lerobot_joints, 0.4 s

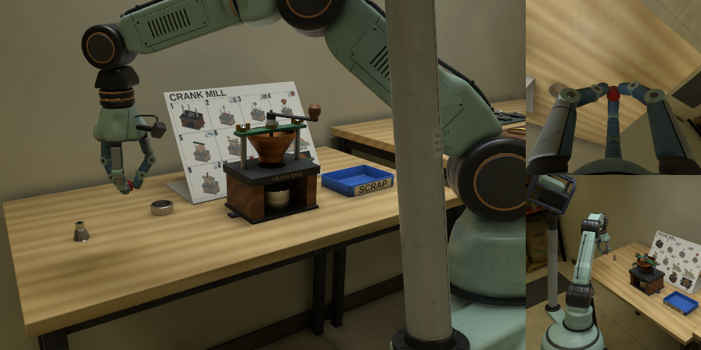R joints -47 34 66 -11 72 -41, 416 428 147, 4 -2 -100, -1 100 -2, 16, tips 0 -16 147, 14 8 147, -14 8 146. Torso joints 150. Base. Camera -423 622 431, 82 -48 -31, -51 -86 -1
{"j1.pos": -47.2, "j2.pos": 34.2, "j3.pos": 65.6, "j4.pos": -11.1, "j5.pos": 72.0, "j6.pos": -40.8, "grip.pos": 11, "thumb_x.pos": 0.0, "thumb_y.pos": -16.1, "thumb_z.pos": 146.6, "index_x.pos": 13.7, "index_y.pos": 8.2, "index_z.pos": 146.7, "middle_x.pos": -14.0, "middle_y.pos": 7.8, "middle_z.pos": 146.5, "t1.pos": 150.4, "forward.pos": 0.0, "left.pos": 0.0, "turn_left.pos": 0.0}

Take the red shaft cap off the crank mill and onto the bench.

{"j1.pos": -48.6, "j2.pos": 42.3, "j3.pos": 66.5, "j4.pos": -12.3, "j5.pos": 62.9, "j6.pos": -37.4, "grip.pos": 0, "thumb_x.pos": 0.0, "thumb_y.pos": -12.9, "thumb_z.pos": 145.3, "index_x.pos": 10.2, "index_y.pos": 6.8, "index_z.pos": 145.1, "middle_x.pos": -9.9, "middle_y.pos": 5.7, "middle_z.pos": 145.3, "t1.pos": 150.4, "forward.pos": -0.1, "left.pos": 0.2, "turn_left.pos": 0.0}
